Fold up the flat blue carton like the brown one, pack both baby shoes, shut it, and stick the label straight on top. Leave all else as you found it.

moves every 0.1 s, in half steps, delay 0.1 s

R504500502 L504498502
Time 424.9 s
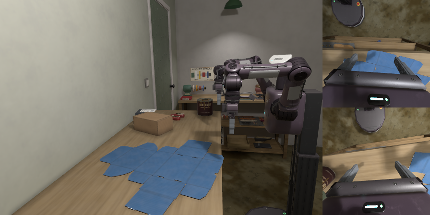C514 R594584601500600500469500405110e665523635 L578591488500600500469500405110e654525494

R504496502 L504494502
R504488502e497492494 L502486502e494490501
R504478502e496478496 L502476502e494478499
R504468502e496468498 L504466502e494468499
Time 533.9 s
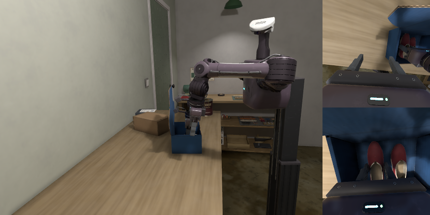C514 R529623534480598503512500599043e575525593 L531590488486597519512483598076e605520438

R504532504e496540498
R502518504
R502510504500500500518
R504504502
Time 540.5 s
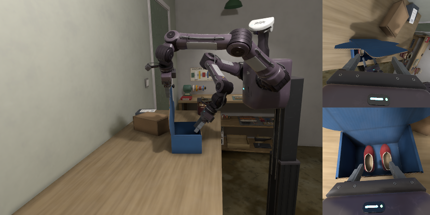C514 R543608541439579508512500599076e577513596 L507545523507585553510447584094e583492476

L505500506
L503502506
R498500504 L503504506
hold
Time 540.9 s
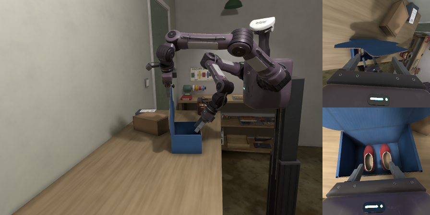C514 R543608541439579508512500599076e577513596 L507545523506585553510447584094e582493476

hold
hold
hold
R514498501 L506516503
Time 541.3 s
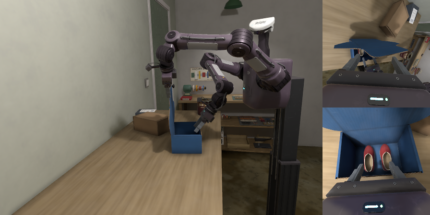C514 R543608541439579508512500599076e577513596 L507546523506585553510447584094e582493476

R520498500e507492487 L504532504
R516498498e507490489 L504532502
L510522501
L528512501
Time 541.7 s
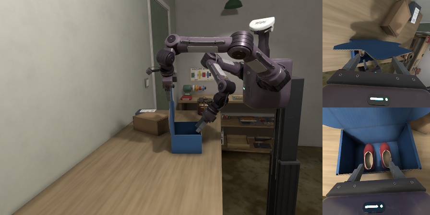C514 R545608541439579508512500599076e578511595 L507551523507585553510447584094e582496473

L552512498
L564516497
L566522495
L562530495
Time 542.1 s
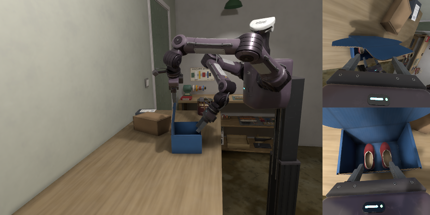C514 R546608540439579508512500599076e578512595 L518553522506584554511446583095e589500458

R500500504 L558540496
L552552498
L546564499
L536568498
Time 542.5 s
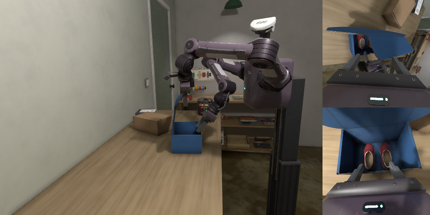C514 R546608541439579508512500599076e578512595 L530560521506584554511446583094e595508448

L528572501
L516576502
L502574504e490516501
L486566503
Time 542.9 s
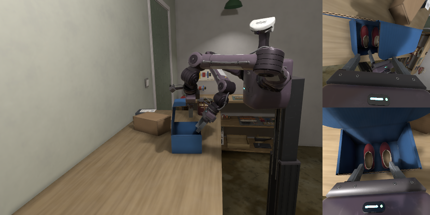C514 R545608541439579508512500599076e578512595 L534574520506584553510446584094e597513445

L478546504
L496496502
R503492506500500498519 L518448500
R508460521494498481500e498464559 L516434500500504502500
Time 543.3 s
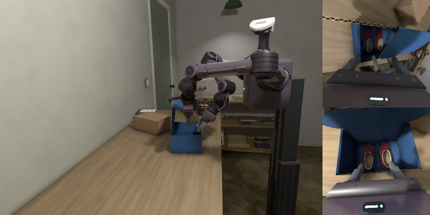C514 R545608541439579508512500599076e578511596 L532581520507585553510447584095e596514445

R513430543488494461500e497450621 L504446504500510502500
R506434574479490458500e500470667 L491454509498512502500
R499456601476488464500 L483458510498512502500
R498464611474488467500 L477462509500512502500
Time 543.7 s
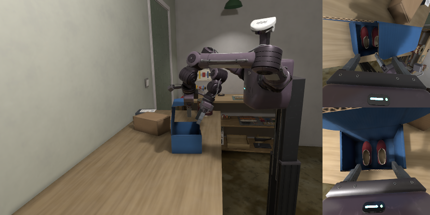C514 R547596552461592495508508599095e579504629 L532569520509585552517447583094e594508449

R500464611474486467500 L474464505500510504500
R503462606474486467500 L474468499500510504500
R501458602475486469500e566524614 L471470495500512504500
R478442579475484476500e549508565 L465478496500512504500
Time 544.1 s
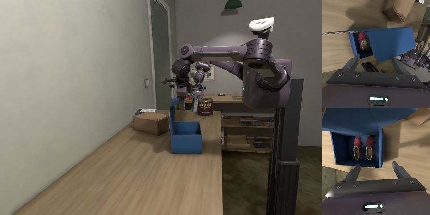C514 R546589574483596476503525597095e589508657 L525563521511585552524447581094e591504454

R451424549478482486500e522492520 L461488496500512504500
R430414526481482496500e496480484 L457500493498514502500
R420412506482482500500e482472464 L455508489498514504500
R417424491484478504500 L457512491499514506500
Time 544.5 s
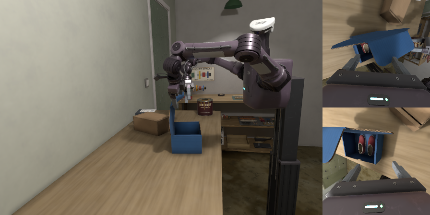C514 R534571587499590457492543590095e595506662 L515560520515585550535448578094e582498470

R419444474487476505500 L463514492498514504500
R424482448491474507500 L470516497501516506500
R430520429495474507500 L474520503501518506500
R458524448498484504500 L486514501500514504500
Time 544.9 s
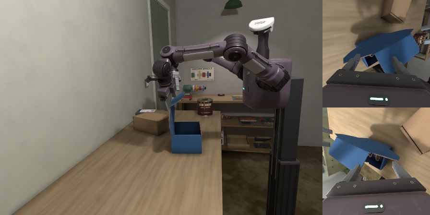C514 R517562581504586449476550583095e587502649 L507563519517586548545450574094e578498479

R488510481
R506500501500500502500
hold
hold
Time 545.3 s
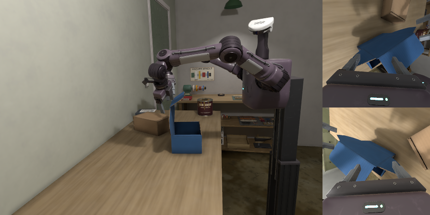C514 R511565574507586449469550581095e582503639 L505565519519586547550450571094e576498482

hold
R500504498 L500502498
R500504496 L500502496
R504502498
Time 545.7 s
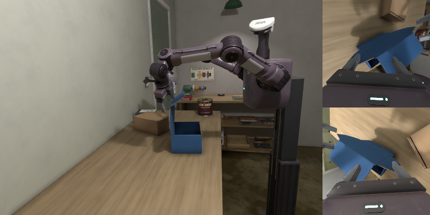C514 R511565574507586449469550581095e582504638 L505565519518586547550450571094e575499483

L506500499
hold
hold
R506518503496500498500 L508518503504500498500
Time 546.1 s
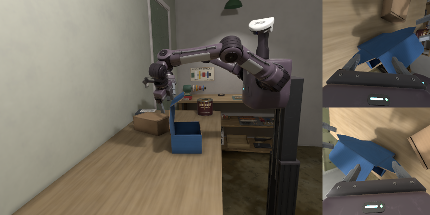C514 R512565574507586449469550581095e582504639 L505565518518586547550450571094e576498483

R508536503494502499500 L508538503506500495500
R506536501496504498500 L506538501504496496500
R506526501498508498500 L506528499500492498500
R510520503500514496500 L510524497498486498500
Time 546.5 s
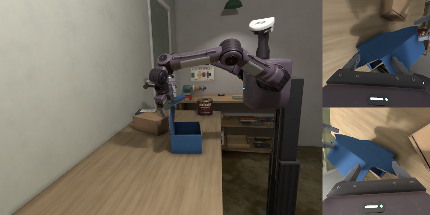C514 R512572574506584446472553580095e581509644 L505571519520584550547447570095e574503479

R513516505502520496500 L512518497498480496500
R510508503 L510510499498486498500
R506506501502504498500
hold
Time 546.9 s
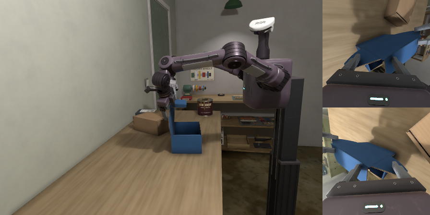C514 R514574574503584446481553582095e582511647 L507574518516584552539446575095e576505473

hold
R496482502500492502500 L496486502498506502500
R494464501500486504500 L494466505498512502500
R492472499500484504500 L490472505498514504500
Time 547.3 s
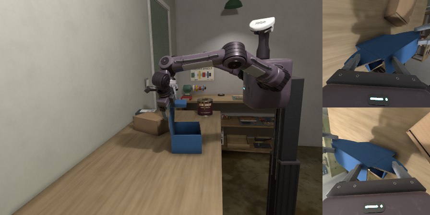C514 R513571575504584446478554581095e582509644 L506572518518584552542446573095e575503478

R492496501500486504500 L491492507500514504500
R496512502500494502500 L498512504500506502500
R504522502500504500500 L506522501498496500500
R510522503502514496500 L512524497498486498500
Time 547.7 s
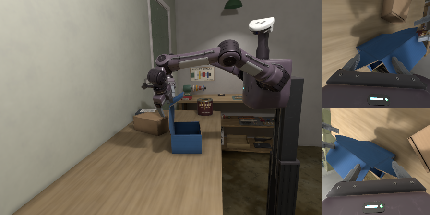C514 R511571574507584446471553580095e581509642 L504571519520584550547447570095e573503481

R513518505502520496500 L514520497498480496500
R510510503502514498500 L510514499
hold
R500506502 L500508502496498500500
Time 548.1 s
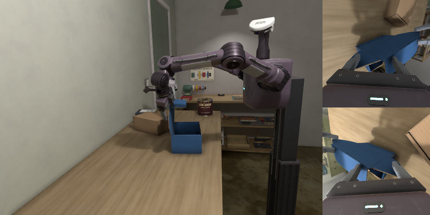C514 R513574575503584446481553582095e581511646 L506574518517584552539446574095e574505476

hold
hold
hold
R508506503502514496500 L508508499496486496500
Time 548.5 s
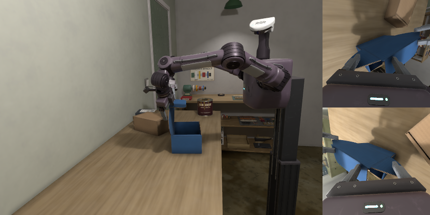C514 R512574575503584446481554582095e581511646 L505574518517584552539446575095e574505476

R515508504503528494500 L514510499495472494500
R517508504501532492500 L516512498497468492500
R516510502495532490500 L518512498501468490500
R514512502493532493500 L516514498503466492500
